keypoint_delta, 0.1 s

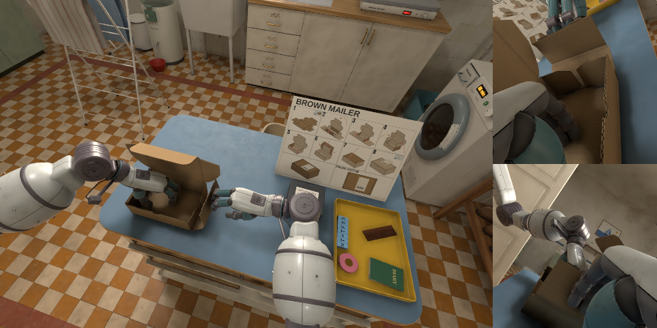R -42 657 325, -61 77 17, -73 -64 23, 36, tips 22 30 153, 30 86 155, 6 86 155. L -264 707 379, 0 100 0, -97 0 -24, 50, tips 21 -23 153, 30 -93 154, 6 -93 154. Base. Camera 730, 4 79 61, 100 -5 0

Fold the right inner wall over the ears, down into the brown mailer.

R485498506487494503486482504t500500500i500500500m499501500 L500513499503500503495500500t497498499i500498500 B500500500
